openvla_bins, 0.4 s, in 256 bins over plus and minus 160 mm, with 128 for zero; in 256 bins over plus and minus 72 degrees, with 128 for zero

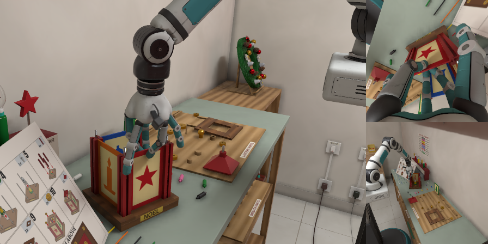R -86 68 829, -9 91 41, -77 -33 55, 5, tips 0 -9 147, 89 -29 145, 6 9 148, -8 8 149, -89 -29 145. Base. Camera 526, 6 -94 -34

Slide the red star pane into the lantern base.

128 126 128 128 128 128 28 128 120 127 138 125 122 132 133 127 123 134 128 119 125 123 128 128 128
